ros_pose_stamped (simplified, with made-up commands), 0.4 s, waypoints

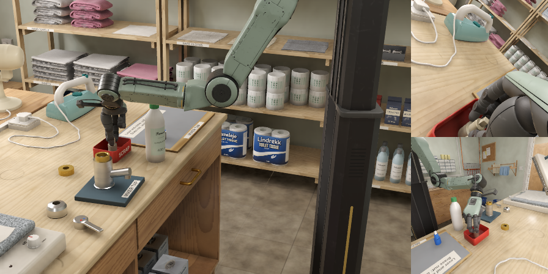R 640 -162 61, 0 -3 -100, 7 -100 3, 13, tips 19 41 148, 32 72 150, 8 74 150, -14 51 67. Camera 306 1645 850, 1 -92 -40, -100 -1 1
pose: {position: {x: 0.6401, y: -0.1623, z: 0.0612}, orientation: {x: 0.999, y: 0.036, z: 0.000, w: 0.013}}
gripper: {position: 0.0128}
thumb: {thumb_x: 0.0190, thumb_y: 0.0410, thumb_z: 0.1481}
index: {index_x: 0.0320, index_y: 0.0719, index_z: 0.1504}
middle: {middle_x: 0.0077, middle_y: 0.0741, middle_z: 0.1496}
ring: {ring_x: -0.0138, ring_y: 0.0513, ring_z: 0.0671}

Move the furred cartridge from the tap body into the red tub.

pose: {position: {x: 0.6406, y: -0.1623, z: 0.1182}, orientation: {x: 0.996, y: 0.091, z: 0.002, w: 0.013}}
gripper: {position: 0.0401}
thumb: {thumb_x: 0.0190, thumb_y: 0.0264, thumb_z: 0.1481}
index: {index_x: 0.0309, index_y: 0.0859, index_z: 0.1500}
middle: {middle_x: 0.0077, middle_y: 0.0881, middle_z: 0.1495}
ring: {ring_x: -0.0138, ring_y: 0.0499, ring_z: 0.0750}
